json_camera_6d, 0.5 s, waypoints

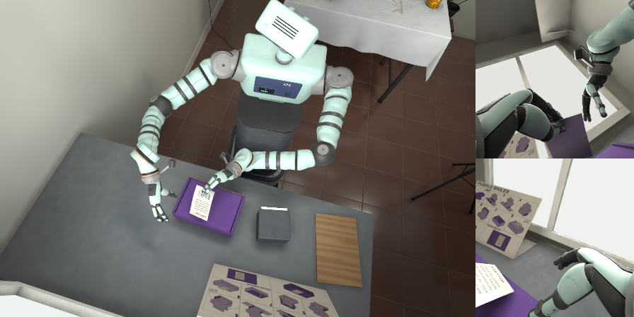R -237 172 928, 43 58 69, -21 81 -55, 79, tips 13 -7 104, 18 85 105, 4 85 105. L -115 115 947, -72 69 6, 11 4 99, 0, tips 13 -33 104, 17 -41 105, 4 -44 104. Base. Camera 1863, 6 -44 -90
{"right": {"position": [-0.237, 0.172, 0.928], "rotation": [0.878, -0.090, -0.471, -0.213, 0.807, -0.551], "gripper": 0.079, "thumb": [0.013, -0.007, 0.104], "index": [0.018, 0.085, 0.105], "middle": [0.004, 0.085, 0.105]}, "left": {"position": [-0.115, 0.115, 0.947], "rotation": [-0.687, -0.719, 0.105, 0.114, 0.036, 0.993], "gripper": 0.000, "thumb": [0.013, -0.033, 0.104], "index": [0.017, -0.041, 0.105], "middle": [0.004, -0.044, 0.104]}, "base": [0.000, 0.000, 0.000]}

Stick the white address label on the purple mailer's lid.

{"right": {"position": [-0.156, 0.202, 0.946], "rotation": [0.878, -0.090, -0.471, -0.212, 0.807, -0.551], "gripper": 0.079, "thumb": [0.013, -0.007, 0.104], "index": [0.018, 0.085, 0.105], "middle": [0.004, 0.085, 0.105]}, "left": {"position": [-0.110, 0.117, 0.990], "rotation": [-0.681, -0.724, 0.108, 0.118, 0.037, 0.992], "gripper": 0.000, "thumb": [0.015, -0.040, 0.101], "index": [0.017, -0.034, 0.102], "middle": [0.004, -0.042, 0.103]}, "base": [0.000, 0.000, 0.000]}
